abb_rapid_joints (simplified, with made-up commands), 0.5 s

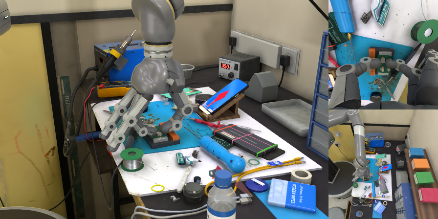R joints -44 80 -67 119 -68 -77 -66, 497 -90 23, -2 0 -100, -97 -25 2, 10, tips 0 -18 158, 30 114 165, 0 15 160, -30 116 164. Torso joints 679. Base. Camera 402 -833 381, 13 92 -37, 99 -15 -1
MoveAbsJ [-44.2,79.6,-67.3,119.1,-67.7,-77.0,-65.7], v10, fine, tool0;
g_MoveTo 9.9;
Set_thumb [0.0,-17.8,157.9];
Set_index [30.3,114.4,165.5];
Set_middle [0.0,15.4,160.4];
Set_ring [-30.3,115.9,164.1];
Set_torso [678.9];
Set_base [0.0,0.0,0.0];

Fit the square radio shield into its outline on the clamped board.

MoveAbsJ [-44.8,78.6,-68.2,119.2,-68.9,-77.4,-64.6], v20, fine, tool0;
g_MoveTo 11.8;
Set_thumb [0.0,-18.8,158.9];
Set_index [30.3,116.2,164.7];
Set_middle [0.0,15.3,160.3];
Set_ring [-30.3,117.3,163.2];
Set_base [-0.1,0.0,0.0];
